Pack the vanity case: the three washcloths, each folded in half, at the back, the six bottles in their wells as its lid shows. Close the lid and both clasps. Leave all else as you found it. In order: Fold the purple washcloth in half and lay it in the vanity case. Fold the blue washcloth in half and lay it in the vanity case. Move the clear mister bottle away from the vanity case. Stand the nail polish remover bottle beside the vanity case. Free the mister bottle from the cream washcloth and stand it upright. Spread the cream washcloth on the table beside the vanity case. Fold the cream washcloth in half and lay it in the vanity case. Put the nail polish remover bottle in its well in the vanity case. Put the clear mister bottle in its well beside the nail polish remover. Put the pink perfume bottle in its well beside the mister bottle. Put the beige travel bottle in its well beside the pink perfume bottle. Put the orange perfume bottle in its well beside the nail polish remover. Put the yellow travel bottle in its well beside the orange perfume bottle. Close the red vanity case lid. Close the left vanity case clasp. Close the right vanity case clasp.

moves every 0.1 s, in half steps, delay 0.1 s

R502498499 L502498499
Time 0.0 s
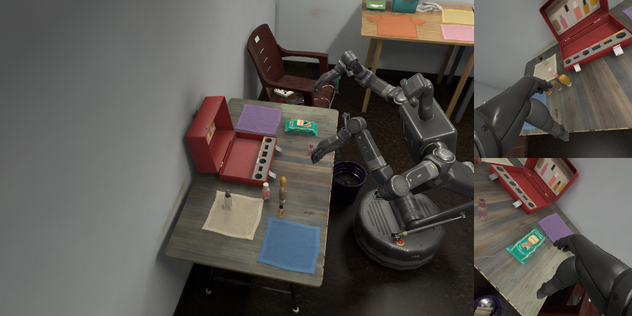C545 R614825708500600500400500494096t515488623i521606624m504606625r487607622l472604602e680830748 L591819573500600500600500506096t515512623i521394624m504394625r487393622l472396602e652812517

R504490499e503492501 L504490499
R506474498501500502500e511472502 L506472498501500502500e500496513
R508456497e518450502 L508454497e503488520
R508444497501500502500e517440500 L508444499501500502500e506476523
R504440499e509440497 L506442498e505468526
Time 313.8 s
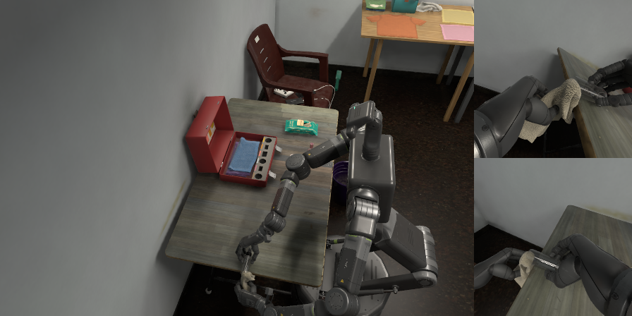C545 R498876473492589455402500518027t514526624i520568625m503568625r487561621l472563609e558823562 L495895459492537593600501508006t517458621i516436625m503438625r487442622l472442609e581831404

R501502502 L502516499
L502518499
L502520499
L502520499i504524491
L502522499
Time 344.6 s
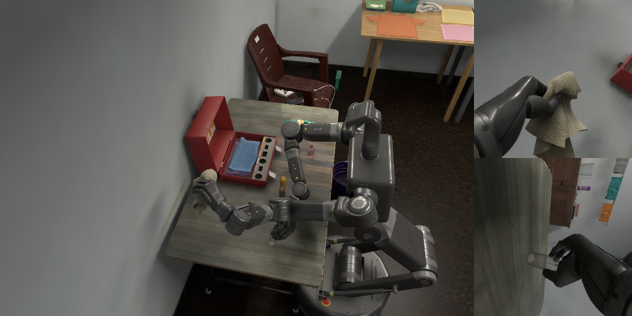C545 R529865500423561482521497402026t518526624i520568626m505566625r488558621l472562609e556809605 L455781493434551555525584452000t537443616i517438626m505453621r488450622l473448609e534821496

Rt503538483r500498499l500499500 L496506404501480502500e504548401
L499506405501480502500e511544399
Rt510538483i493472488m500486494r500497499 L503506406501480502500e520540398
L510506408501478502500e522532412
L517506409500478500500
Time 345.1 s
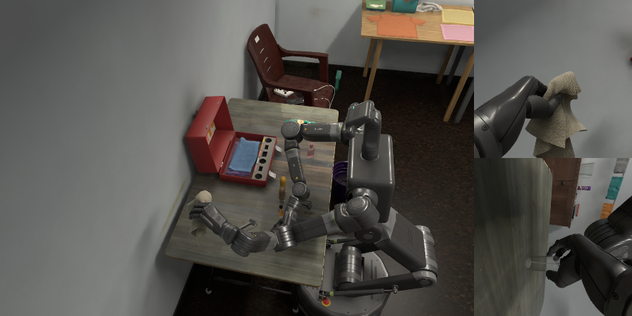C545 R529866500423561482520497402026t513527624i517568625m505567625r488557620l472561609e556809606 L454784464424551541534584457000t536444616i517438626m505453621r488450622l473448609e537835465

Ri505474491m501489496r500501501l500501500 L521506408500478500500
L523508407501480502500
Rt501539483i503473490r500502501 L525508407501480502500
Ri500471489m500490496r500502501 L526508410500480500500
L524506417500480500500e511502471
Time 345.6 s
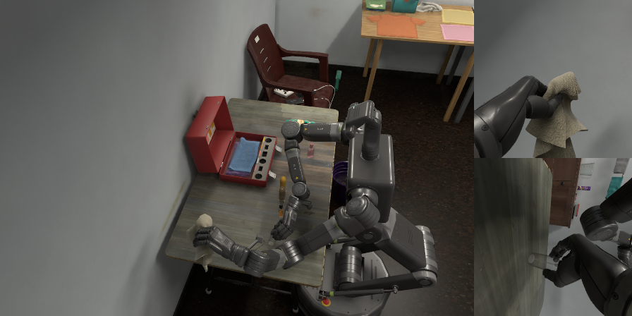C545 R529865500423561482521497402026t518526624i519568626m505566625r488558621l473562609e556809606 L459786438418550526540584465000t536444616i517438626m505453621r488450622l473448609e541838454

L520504430500482500500e507500477
Rt501539483i505473490l500499500 L516502444500486500500e505500479
L513502464500490500500
Rt500538483i505472490 L509498478
L506498492
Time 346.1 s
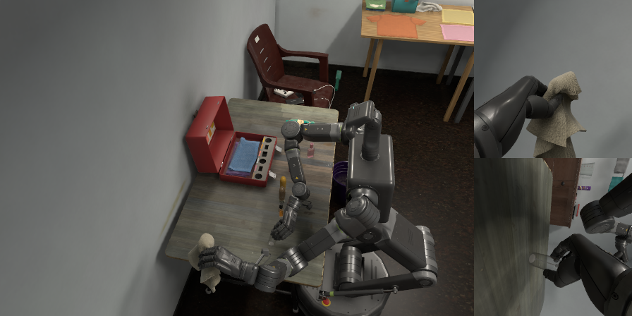C545 R529866500423561482520497402025t517527624i518569625m504566625r488559621l473561609e556809606 L463788422415551516545584470000t536444616i517438626m505453621r488450622l473448609e543838449

L502498499498498501500
Ri497472489m500487495l500501500
Rt509537484m500486494
hold
Rt511534486i493475489r500501500l500499500
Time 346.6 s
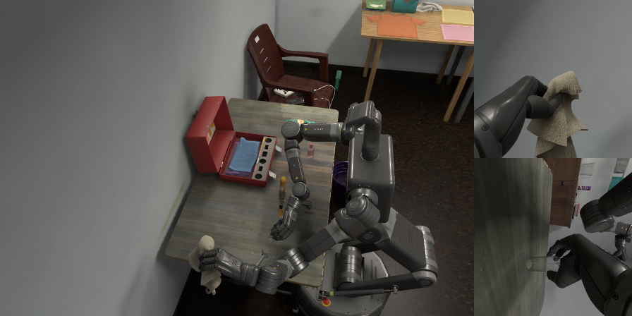C545 R529866500423561482520497402024t510528623i527566626m505568626r488559621l473562609e556809606 L463788421415551515545584470000t536444616i517438626m505453621r488450622l473448609e543838449

Rt511527491i493478492m500489496
Rt511526492i496479492 L503494503
Rt506527491m501492497r500499499l500501500
hold
hold
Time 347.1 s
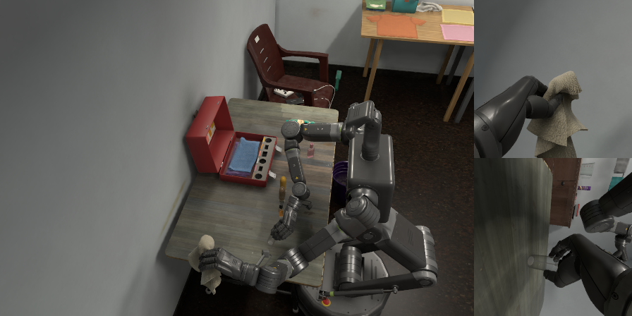C545 R529865500423561482520497402026t516525624i521568626m505565625r488560621l473562609e556809606 L463788422415551515545584470000t536444616i517438626m505453621r488450622l473448609e543838449

Ri499479493m500494498r500498500
hold
hold
R500496500502500493500t503528490r500503501l500499500
R498494501504500486500
R496492501505500483500
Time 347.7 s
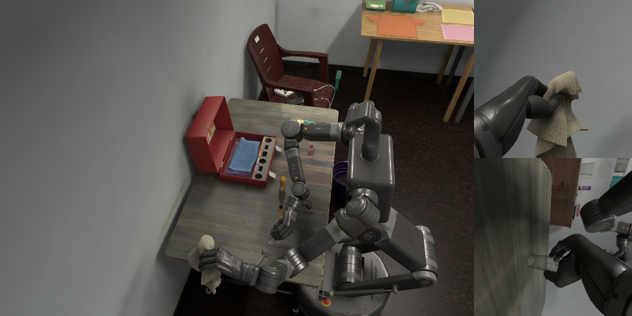C545 R529865500426565483520498402026t516526624i521568626m504565625r488560621l473562609e555806605 L463788422415551515545584470000t536444616i517438626m505453621r488450622l473448609e543838449

R496490501505500483500t503528491r500499500
R497492499505500483500
R498494501505500483500
R498494501506500481500r500501500l500501500
R497492499504500482500
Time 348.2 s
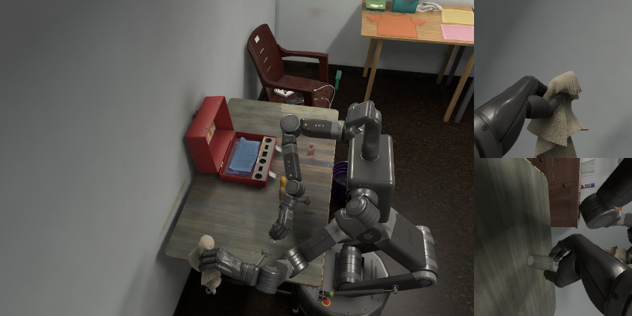C545 R528864500437577487520499402026t516526624i521568626m504565625r488559621l473562609e552793601 L463788422415551515545584470000t536444616i517438626m505453621r488450622l473448609e543838449

R496492499505500483500t504530489i499478492m501493497
R498494501506500485500r500499500l500499500
R499498503503500490500
R501502502t503530489m500493497
R501504502r500501500
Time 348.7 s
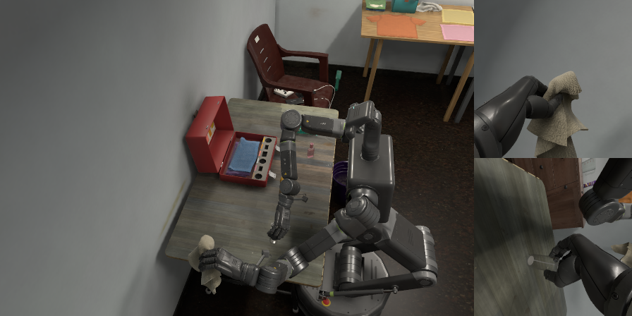C545 R528864499446583489520500402026t516526624i520568626m504565625r488559621l473561609e551784596 L463788421415551515545584470000t536444616i517438626m505453621r488450622l473448609e543838449

R503504501
hold
hold
Ri500477492r500499499l500501500
hold
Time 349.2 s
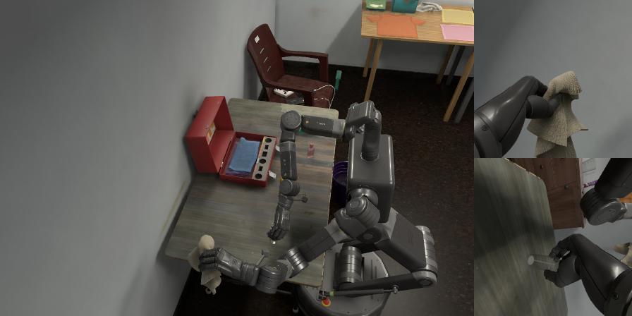C545 R528865499446583489520500402026t516526624i520568626m504565625r488560621l473562609e551785596 L463788422415551515545584470000t536444616i517438626m505453621r488450622l473448609e543838449

hold
Rt501515496i500488497m500496499
Rt501500500i499500500m500499500r500501501l500499500
Rt500499500i499501500m500501500r500502501l500501500
Rt500499500i499502500m500502500r500503500l500502500
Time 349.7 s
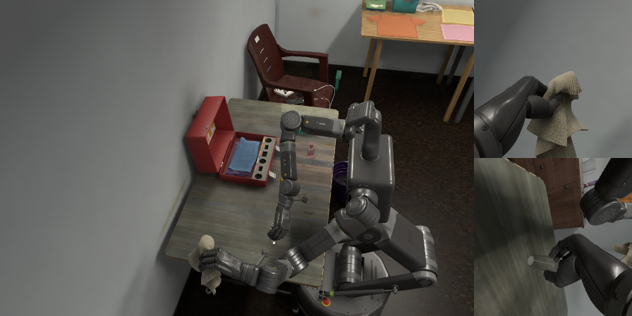C545 R528865499446583489520500402029t516524625i520570626m504566625r488560621l473562609e551785596 L463788422415551515545584470000t536444616i517438626m505453621r488450622l473448609e543838449

Rt500499500i500502500m500503500r500503500l500503500
Rt500498500i500502500m500503500r500503500l500503500
Rt500493500i500507500m500508500r500511500l500512500
Rt500492500i501507500m500509500r500515500l500513500
Rl500511500
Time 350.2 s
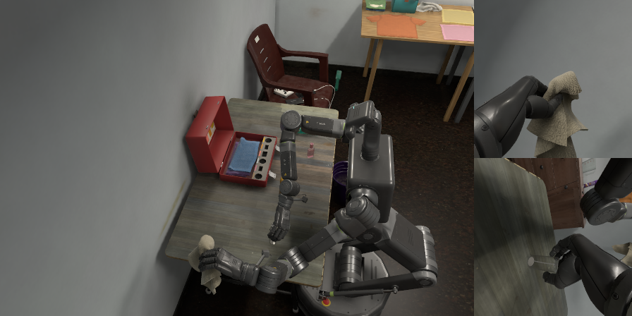C545 R528865499446583489520500402040t516519624i520575626m504573625r488569621l473572609e551785596 L463788422415551515545584470000t536444616i517438626m505453621r488450622l473448609e543838449

Rt499498500l499506500
hold
Ri500499500
hold
hold
Ri500500499
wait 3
Rt500495500i500506500m500505500r500506501l501504500
Rt500492500i500508500m500508500r500509501l500507500
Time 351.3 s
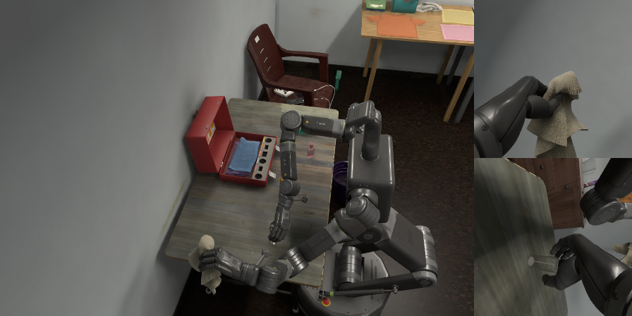C545 R528865499446583489520500402050t515515625i521579625m504579625r488579621l472582609e551785596 L463788422415551515545584470000t536444616i517438626m505453621r488450622l473448609e543838449

Rr500507500l500506500
hold
Rl500501500
Rl500501500
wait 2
R503496501
R507490502
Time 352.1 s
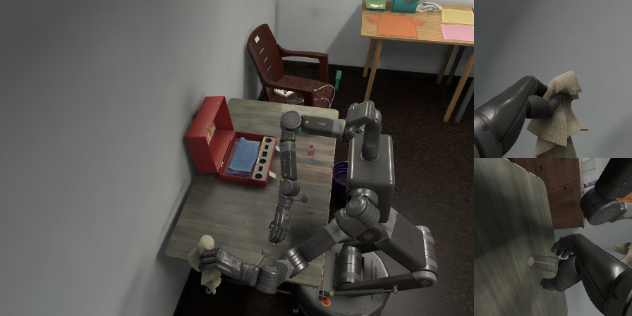C545 R528865499446583489520500402063t515507624i521585625m504586625r488586621l472589609e551785596 L463788422415551515545584470000t536444616i517438626m505453621r488450622l473448609e543838449

R512482504
R519472506
R527460505
R534450507
R533444510500502500500
